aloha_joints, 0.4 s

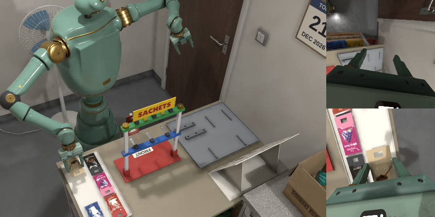R joints 23 74 -58 107 56 -59 -97, 374 -441 72, 34 -12 -93, -33 -94 0, 66. L joints 126 76 -114 127 120 -124 61, 380 416 386, 21 37 -90, 45 78 43, 77. Torso joints 454. Base. Camera 1314 -998 1543, -43 57 -70, 76 65 7
[2.197, 1.332, -1.993, 2.220, 2.100, -2.172, 1.057, 0.70, 0.399, 1.298, -1.016, 1.866, 0.970, -1.026, -1.698, 0.60, 0.454, 0.000, 0.000, 0.000]

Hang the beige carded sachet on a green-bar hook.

[2.197, 1.332, -1.993, 2.219, 2.100, -2.172, 1.057, 0.70, 0.355, 1.250, -0.986, 2.056, 0.669, -1.197, -1.371, 0.58, 0.454, 0.000, 0.000, 0.000]
